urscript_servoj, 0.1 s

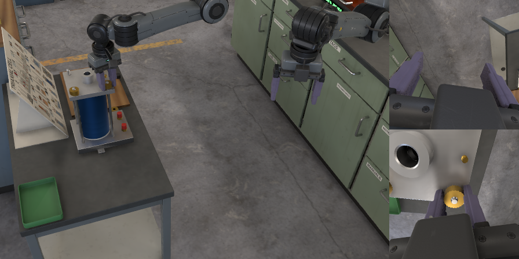R joints 5 6 58 81 35 -89 42, 228 -627 267, 0 0 -100, -71 71 0, 31. L joints 24 -12 -38 89 12 -115 28, 461 -55 467, 0 0 -100, 0 -100 0, 94. Torso joints 721. Base. Camera 1428 -233 1191, -74 -6 -67, -11 99 4
servoj([0.0791, 0.1105, 1.0128, 1.4211, 0.6091, -1.5566, 0.7325]) # right
rq_move(172) # right
servoj([0.4120, -0.2151, -0.6592, 1.5457, 0.2150, -2.0078, 0.4882]) # left
rq_move(0) # left
set_torso([0.721])
set_base([0.000, 0.000, 0.0000])

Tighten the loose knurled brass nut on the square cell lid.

servoj([0.1157, 0.1332, 0.9931, 1.3745, 0.8512, -1.5405, 1.0102]) # right
rq_move(187) # right
set_base([0.000, 0.000, -0.0005])
